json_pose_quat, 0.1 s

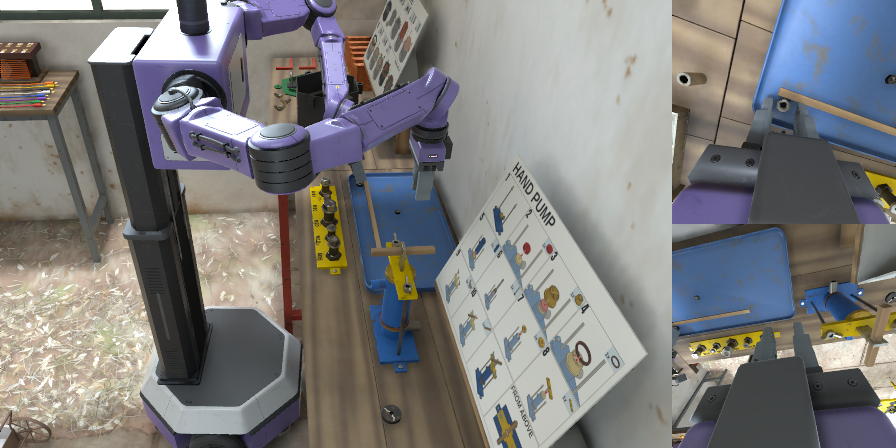R 524 -240 272, 0 0 -100, 9 -100 0, 26. L 420 163 43, 30 7 -95, 24 -97 0, 30. Base. Camera 339 -1198 931, 1 79 -62, 100 0 2
{"right": {"position": [0.524, -0.240, 0.272], "rotation": [0.001, -0.999, -0.043, -0.002], "gripper": 0.026}, "left": {"position": [0.420, 0.163, 0.043], "rotation": [0.019, -0.981, -0.119, -0.154], "gripper": 0.030}, "base": [0.000, 0.000, 0.000]}

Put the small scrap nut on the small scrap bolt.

{"right": {"position": [0.526, -0.242, 0.273], "rotation": [-0.002, -0.999, -0.043, -0.002]}, "left": {"position": [0.421, 0.163, 0.043]}}
